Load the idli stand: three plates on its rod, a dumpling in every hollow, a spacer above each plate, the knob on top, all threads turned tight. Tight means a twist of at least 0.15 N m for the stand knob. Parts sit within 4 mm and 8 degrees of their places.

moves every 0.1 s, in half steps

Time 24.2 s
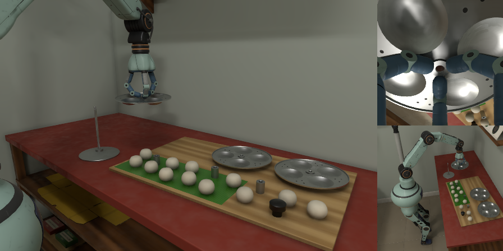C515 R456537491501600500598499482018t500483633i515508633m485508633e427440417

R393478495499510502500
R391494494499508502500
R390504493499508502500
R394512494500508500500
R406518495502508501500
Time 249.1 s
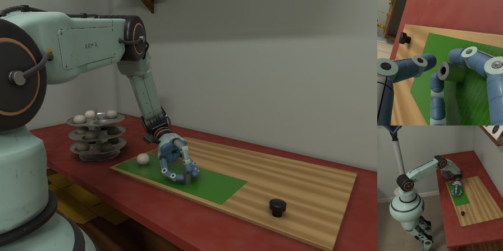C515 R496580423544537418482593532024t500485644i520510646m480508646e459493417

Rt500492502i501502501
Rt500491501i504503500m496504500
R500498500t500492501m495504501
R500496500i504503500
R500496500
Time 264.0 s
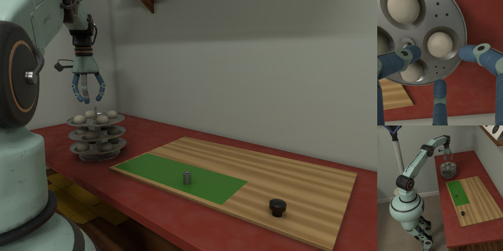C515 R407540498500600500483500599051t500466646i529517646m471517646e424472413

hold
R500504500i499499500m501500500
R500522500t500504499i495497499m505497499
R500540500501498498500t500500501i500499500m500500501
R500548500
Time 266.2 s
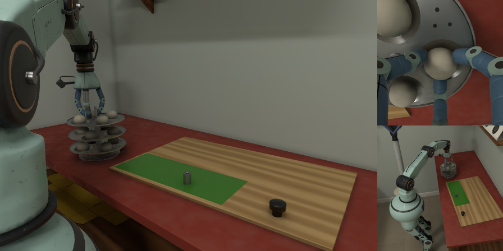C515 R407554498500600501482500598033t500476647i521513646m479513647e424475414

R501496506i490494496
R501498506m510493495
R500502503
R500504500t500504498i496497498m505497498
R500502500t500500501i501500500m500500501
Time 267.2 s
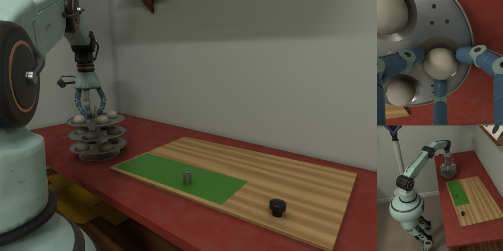C515 R407554499500600501482499598046t500469646i526516646m474516646e424477415

Rt500499500
R500486500t500498500i502501500m498501500
R500460500
R500442500
R500440500
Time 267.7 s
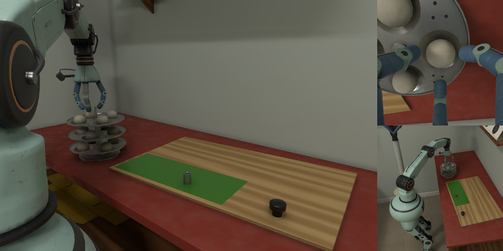C515 R407546499500600501482499598051t500466646i529517646m471517646e424474414

R500454500
R500478500
hold
hold
R525492479498502499500t500504500i496497500m504497500
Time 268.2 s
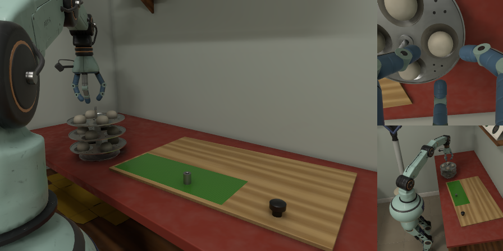C515 R407540499500600501482499598052t500466646i529517646m471517646e424473414

R549484455498506499500
R569480437499508502500t500504500
R578486429499510502500t500504500i496498500m504498500
R581496429500510500500t500504500i497498500m503498500
R581508429500510500500t500501500
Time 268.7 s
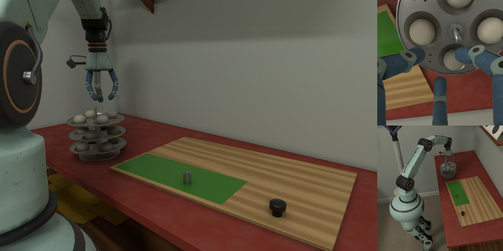C515 R426537484500600501490499599039t500472646i524514646m476514646e435449401

R578518432497508500500t500505499i493496498m507496498
R578524432497508500500t500501500i499499500m502499500
R578530432498510499500t500504499i495497498m505497498
R577534434498510499500t500499501i502502501m497502501
R576536435498510499500
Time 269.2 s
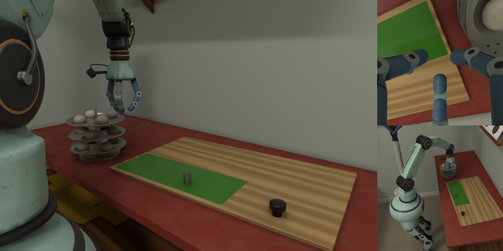C515 R447544466500600500499500600030t500476646i519511645m481511645e446438391

R576538435500510500500
R574540434500510500500i502501501
R573542435498510499500
R573542435498510499500
R573542435498510499500
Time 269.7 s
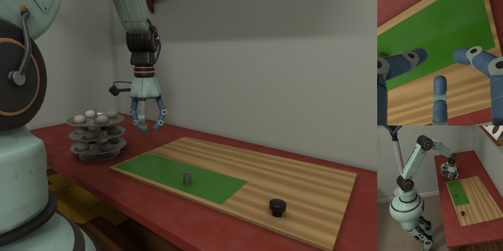C515 R468556448500600500508500600036t500474647i522513647m477513646e455435385

R574540434498510499500
R573540435500510500500
R573538435500508500500
R571534434498508499500
R563528441498508499500
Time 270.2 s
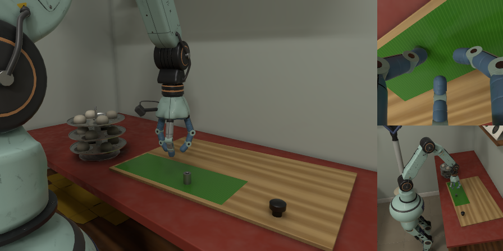C515 R489566430499600500517501599036t500474647i522513647m477513646e467436381

R550522451498506499500
R527512473
R509504492
R500500500
hold
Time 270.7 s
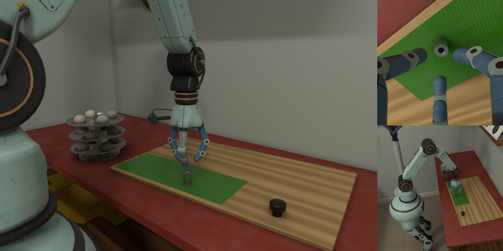C515 R496569424500600499519501598036t500474647i522513647m477513646e471437380

R500504500
R500520503
R500538503503502500500
R500544503
R500542500t500501500i499499500
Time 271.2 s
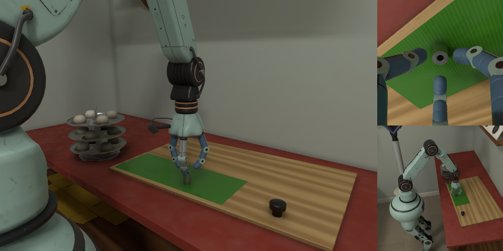C515 R496576424500600500520500598036t500474647i522513647m477513646e473441383

R500536500t500505498i494496498m505497498
R500526500t500503500i498498500m503498500
R500514500t500505498i493496497m507496497
Rt500500501i501501501m500500501
Rt500504499i494497498m505497498
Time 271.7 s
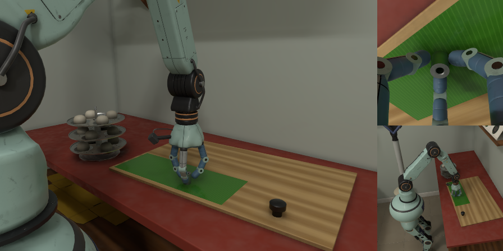C515 R496582424500600500520500598025t500479645i517510645m482510645e475444386

Rt500502501i499499501m501500502
Rt500503501i498499501m502499501
Rt500503501i499499502m501499502
Rt500504501i497498501m503498501
Rt500505500i496498500m504498500
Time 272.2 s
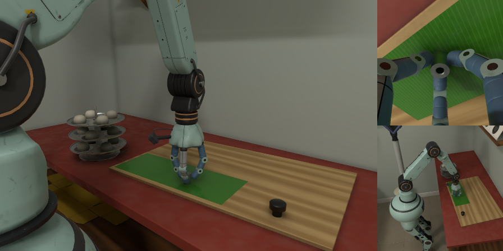C515 R496582424500600500520500598020t500482647i515509647m484509647e475444386

Rt500501499i499499499m501499499
Rt500506497i492495496m508495496
Rt500512494i485491491m515491491
R497498503t500516492i480489488m520489488
R487480510
R474462523i482490489m518489489
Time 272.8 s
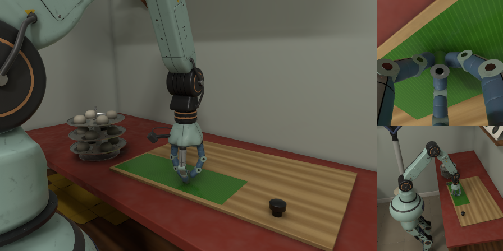C515 R495581425500600500520500598016t500484646i513508646m486509646e474443386

R452454541
R432454555
R422452565
R423452566
R423450566
